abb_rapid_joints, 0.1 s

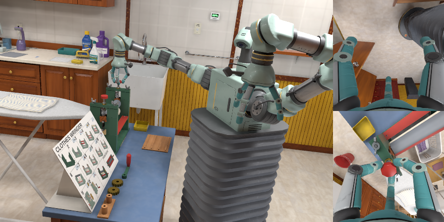R joints 107 76 -90 59 -144 134 112, 404 -674 321, 1 0 -100, 100 2 1, 34, tips 0 -24 146, 25 7 146, -17 19 147. L joints 14 130 13 108 -87 125 -112, 271 407 529, 0 0 -100, 0 -100 0, 142, tips 0 82 147, 71 -41 147, -71 -41 147. Torso joints 426. Base. Camera 860 1124 840, -37 -86 -35, -93 37 9
T_ROB_R: MoveAbsJ [107.0,75.9,-90.2,58.9,-144.0,133.6,111.6], vmax, fine, tool0;
T_ROB_R: g_MoveTo 34.4;
T_ROB_R: Set_thumb [0.0,-24.4,145.9];
T_ROB_R: Set_index [24.7,6.6,146.4];
T_ROB_R: Set_middle [-16.8,19.2,146.6];
T_ROB_L: MoveAbsJ [14.0,130.4,12.6,107.9,-86.9,125.4,-112.0], vmax, fine, tool0;
T_ROB_L: g_MoveTo 142.1;
T_ROB_L: Set_thumb [0.0,82.0,146.6];
T_ROB_L: Set_index [71.1,-41.0,146.5];
T_ROB_L: Set_middle [-71.1,-41.0,146.5];
Set_torso [426.1];
Set_base [0.0,0.0,0.0];

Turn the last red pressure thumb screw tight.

T_ROB_R: MoveAbsJ [107.0,75.9,-90.2,58.8,-144.0,133.5,111.8], vmax, fine, tool0;
T_ROB_R: g_MoveTo 39.3;
T_ROB_R: Set_thumb [0.0,-27.9,145.8];
T_ROB_R: Set_index [27.7,8.6,146.3];
T_ROB_R: Set_middle [-18.7,20.1,146.1];
T_ROB_L: MoveAbsJ [14.0,130.4,12.7,107.9,-86.9,125.3,-112.0], vmax, fine, tool0;
